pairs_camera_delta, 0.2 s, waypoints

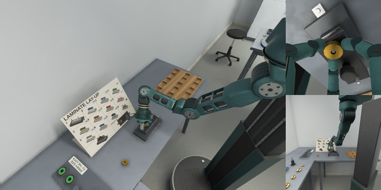R 3 190 1006, 1 70 72, 17 -71 68, 30, tips 0 -24 152, 20 12 152, -19 11 152. Base. Camera 934, -1 -69 -72

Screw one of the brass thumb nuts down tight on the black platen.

position x=+0 y=-1 z=+0 grip=-17 thumb thumb_x=+0 thumb_y=+5 thumb_z=-2 index index_x=-7 index_y=-3 index_z=-3 middle middle_x=+7 middle_y=-3 middle_z=-3 | base forward=+0 left=+0 turn_left=+0.0
